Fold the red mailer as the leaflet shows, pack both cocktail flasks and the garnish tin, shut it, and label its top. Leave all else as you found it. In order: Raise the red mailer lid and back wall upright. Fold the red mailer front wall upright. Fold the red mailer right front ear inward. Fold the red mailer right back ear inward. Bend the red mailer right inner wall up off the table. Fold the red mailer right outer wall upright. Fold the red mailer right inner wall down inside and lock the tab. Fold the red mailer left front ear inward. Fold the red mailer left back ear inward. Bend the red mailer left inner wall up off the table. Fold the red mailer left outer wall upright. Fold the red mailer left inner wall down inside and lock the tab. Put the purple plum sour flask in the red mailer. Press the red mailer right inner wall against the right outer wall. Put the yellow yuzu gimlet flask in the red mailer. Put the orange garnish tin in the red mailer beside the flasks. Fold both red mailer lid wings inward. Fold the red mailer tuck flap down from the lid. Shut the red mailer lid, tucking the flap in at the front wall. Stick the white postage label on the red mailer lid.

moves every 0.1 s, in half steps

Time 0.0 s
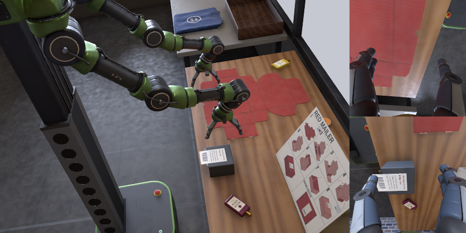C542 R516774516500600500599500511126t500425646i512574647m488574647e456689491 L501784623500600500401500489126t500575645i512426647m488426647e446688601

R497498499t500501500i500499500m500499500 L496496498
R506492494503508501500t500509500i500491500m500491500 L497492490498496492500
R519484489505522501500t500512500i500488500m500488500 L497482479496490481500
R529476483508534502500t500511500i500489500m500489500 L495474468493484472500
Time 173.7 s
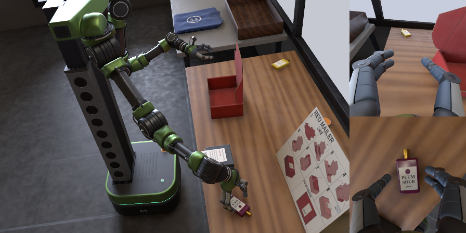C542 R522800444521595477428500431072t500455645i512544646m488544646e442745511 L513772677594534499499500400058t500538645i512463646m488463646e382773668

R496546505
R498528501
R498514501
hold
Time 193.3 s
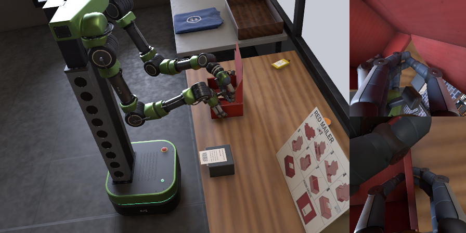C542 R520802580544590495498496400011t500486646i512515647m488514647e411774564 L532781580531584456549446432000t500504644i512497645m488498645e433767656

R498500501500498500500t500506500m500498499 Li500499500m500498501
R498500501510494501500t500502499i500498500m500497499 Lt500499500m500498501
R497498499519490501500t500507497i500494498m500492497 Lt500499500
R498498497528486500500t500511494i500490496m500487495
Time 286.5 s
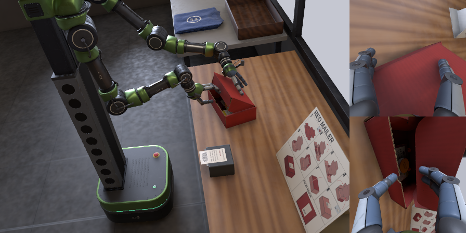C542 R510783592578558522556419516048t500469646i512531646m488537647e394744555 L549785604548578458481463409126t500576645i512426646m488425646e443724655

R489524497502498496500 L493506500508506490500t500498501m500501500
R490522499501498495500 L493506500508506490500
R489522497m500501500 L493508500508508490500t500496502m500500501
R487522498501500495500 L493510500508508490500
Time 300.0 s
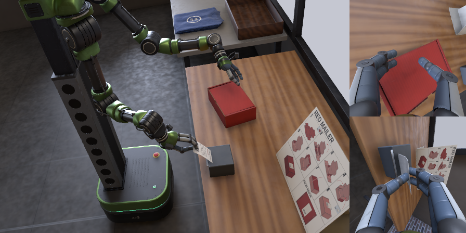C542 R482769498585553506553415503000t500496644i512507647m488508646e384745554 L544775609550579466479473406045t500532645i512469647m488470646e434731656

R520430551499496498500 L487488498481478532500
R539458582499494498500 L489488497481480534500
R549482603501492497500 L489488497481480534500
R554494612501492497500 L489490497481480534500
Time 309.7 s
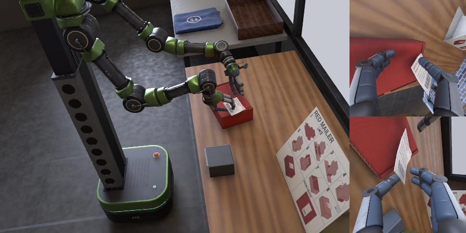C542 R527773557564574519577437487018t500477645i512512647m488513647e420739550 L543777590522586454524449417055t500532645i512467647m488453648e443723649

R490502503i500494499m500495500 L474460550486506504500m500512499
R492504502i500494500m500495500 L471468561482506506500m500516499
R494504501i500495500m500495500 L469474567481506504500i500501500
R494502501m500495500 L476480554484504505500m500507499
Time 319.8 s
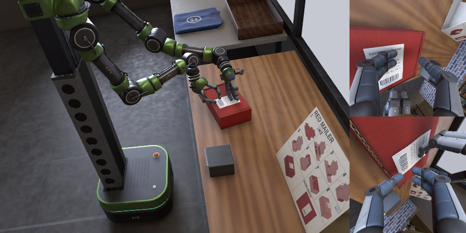C542 R513781585570563467571433521018t500482645i512517647m488517647e411740566 L536782584517580442523440423045t500532645i512470647m488469647e442724649

Lm500489501
hold
Lm500490502
Li500486501
hold
R488492495
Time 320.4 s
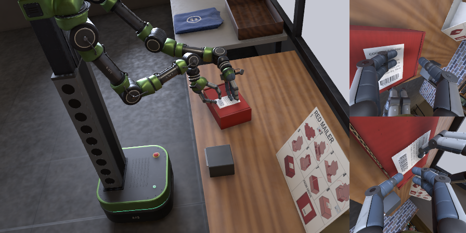C542 R514781585570563467571433521018t500482645i512517647m488517647e411740566 L536782584517580442523440423045t500532645i512470647m488469647e442724649

R469480486
R458472469505498501500 L497504502
R458468448514494501500 L496486500m500490502
R471472431522488499500 L496470500
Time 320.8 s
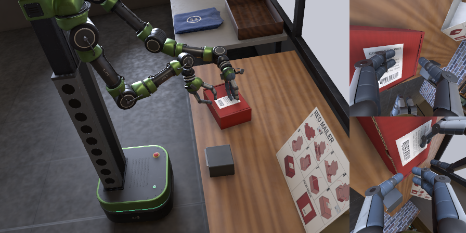C542 R507777578570565472571432519018t500482645i512517647m488517647e405742562 L537780584517580443523440423051t500532645i512463647m488464648e442724649

R482476422528484497500 L493464500m500494500
R493480421533484497500 L484466496i500502500m500503499
R497482420535484496500 L470476492i500510499m500508498
R499484419535484496500 L462494490i500511499m500508498
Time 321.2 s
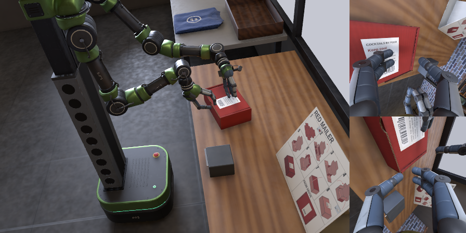C542 R506773565573568493568428512018t500482645i512517647m488517647e396744555 L533775583517580442522440423050t500532645i512463647m488465647e438728650

R499484419535482496500 L462510490i500508499m500506499
R500484421535482496500 L470522492
R502486420536482498500 L482530497i500502500
R502488436528486497500 L493532500
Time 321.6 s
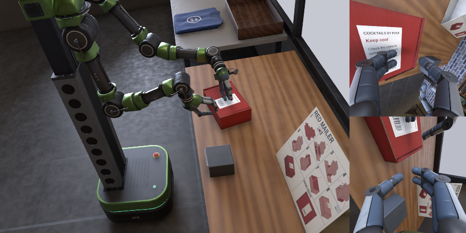C542 R506771552574566514566425504018t500482645i512517647m488517647e394744552 L529779582517580442522440423045t500532645i512469647m488469646e433731650

R501492462 L498530501
L498522501
hold
R497500502500500500500 L497498502
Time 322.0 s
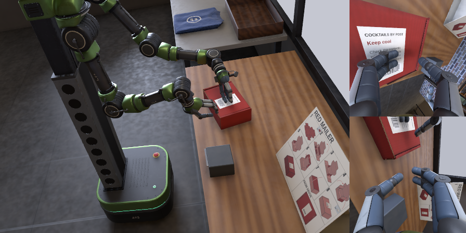C542 R507770548574564521565424501018t500482645i512517647m488517647e395744551 L529782582517580442522440423042t500532645i512473646m488472646e434730650

R498500501 L497480499i500496501m500497501
L496464500
L495458499m500499500
L483466498i500499500
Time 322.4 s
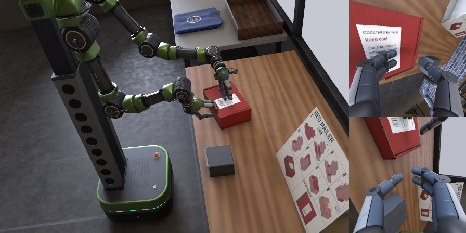C542 R507770547574564521565424501018t500482645i512517647m488517647e395744551 L529777581517580442522440423045t500532645i512469647m488469647e432731650

L470478492i500501500
L460494491
L459508489i500501500
L468522493
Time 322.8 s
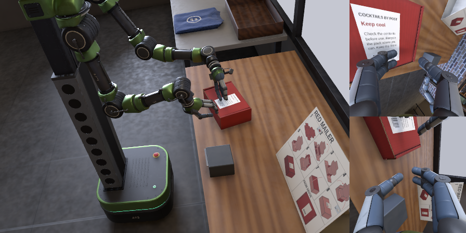C542 R507770548574564521565424501018t500482645i512517647m488517647e395744551 L523776580517580442522440423045t500532645i512470647m488470647e427734650

L482530497
L493532500
L497530499
L498522501
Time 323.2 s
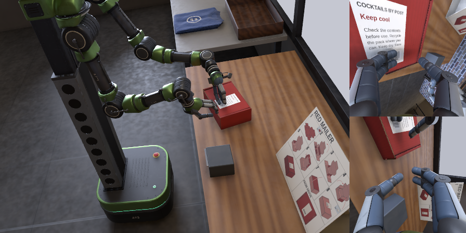C542 R507770548574564521565424501018t500482645i512517647m488517647e395744551 L521782579517580442522440423044t500532645i512471646m488470646e426735650

hold
Li500498500
hold
Li500496501m500497501
Li500495501
Li500494501m500496501
hold
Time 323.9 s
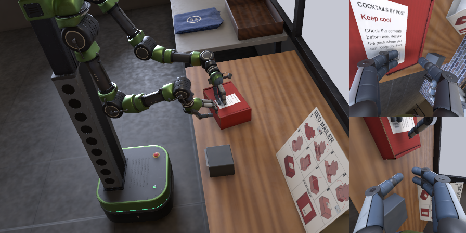C542 R507770548574564521565424501018t500482645i512517647m488517647e395744551 L521783579517580442522440423043t500532645i512472646m488471646e426735650

Li500493501
Li500493502m500495502
R498498501 Li500492502
hold
Li500492501m500495501
Li500492501
R498498501 Li500491501
Lm500495501
L497504502
L497482502i500491501m500495501
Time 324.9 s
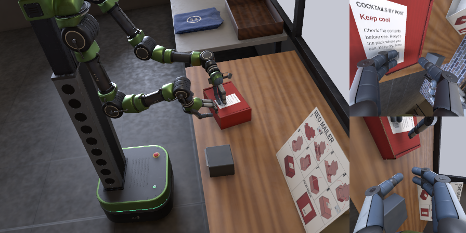C542 R506770548574564521565424501018t500482645i512517647m488517647e395744551 L521782579517580442522440423044t500532645i512470647m488470647e426734650

L494458510502500499500i500491501
L484446535509498495500i500493501m500498500
R497498502 L471450566517494493500i500503499m500502499
L459466591522492490500i500506499m500503499
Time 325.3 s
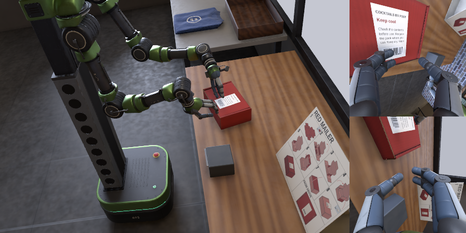C542 R507770548574564521565424501018t500482645i512517647m488517647e395744551 L518774587520583448522445420049t500532645i512464647m488467647e421737652

L457476604526492489500
L456484607528492488500i500504500m500502500
L458486606528492488500
L457486604528492488500
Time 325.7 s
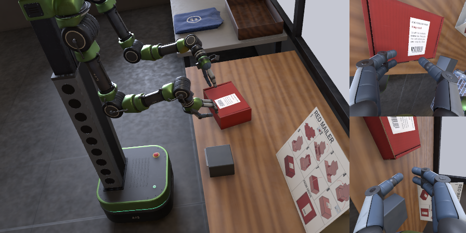C542 R507770548574564521565424501018t500482645i512517647m488517647e395744551 L511771606529588464523457413045t500532645i512469647m488469647e408742658

L457486604528490488500
L456484607528490488500
L456486607528492488500
L458486606529492490500
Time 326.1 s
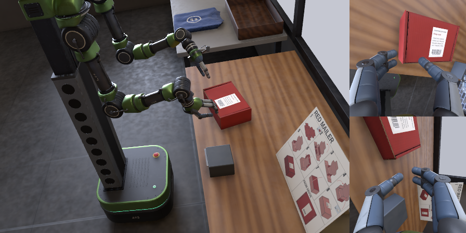C542 R506770548574564521565424501018t500482645i512517647m488517647e395744551 L503769626538591481525470408045t500532645i512470647m488470647e396744661

L460488598527492491500
L472490567519494493500
L484494532
hold
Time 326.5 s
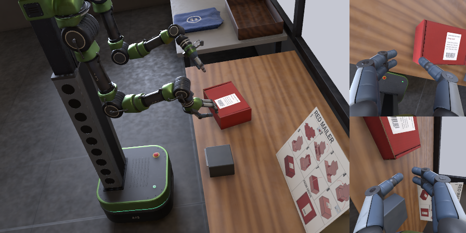C542 R506770548574564521565424501018t500482645i512517647m488517647e395744551 L499767637542591492527479406045t500532645i512470647m488470647e388745663

hold
hold
hold
hold
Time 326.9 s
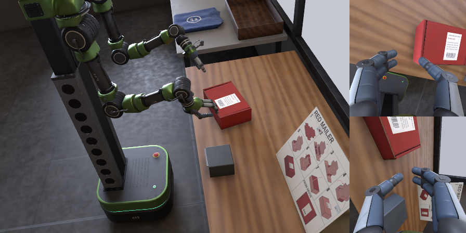C542 R507770548574564521565424501018t500482645i512517647m488517647e395744551 L499767637541591492527479406045t500532645i512470647m488470647e388745663

hold
hold
L498500501
hold
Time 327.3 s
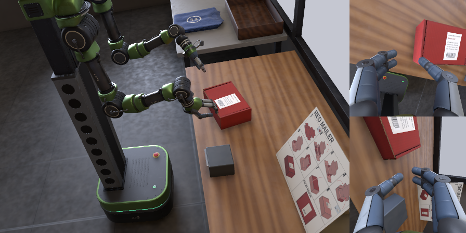C542 R507770548574564521565424501018t500482645i512517647m488517647e395744551 L499767637541591492527479406045t500532645i512470647m488470647e388745663

done
